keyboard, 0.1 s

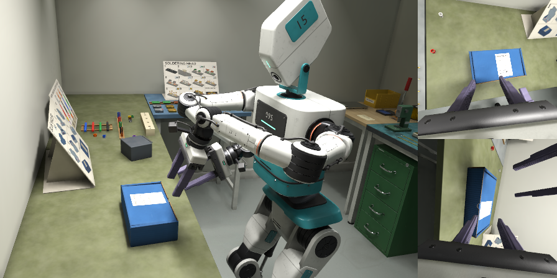R -50 610 1153, -87 41 -29, -39 -91 -12, 60. L -72 554 1013, -36 92 15, -29 -27 92, 70. Base. Camera 1564, 2 36 93, 100 -6 0

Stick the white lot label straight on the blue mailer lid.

L> d4 r3 s7
